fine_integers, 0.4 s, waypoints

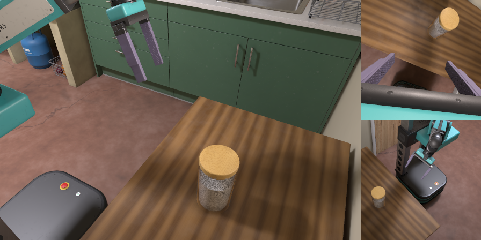R 289 -508 1093, -8 -41 -91, -95 -25 19, 128. Camera -217 -876 1451, 66 36 -66, 48 -88 0
28925,-50773,109293,22023,-16334,2588,12800

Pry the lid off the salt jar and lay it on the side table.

28401,-52317,108889,21918,-16581,2604,12800
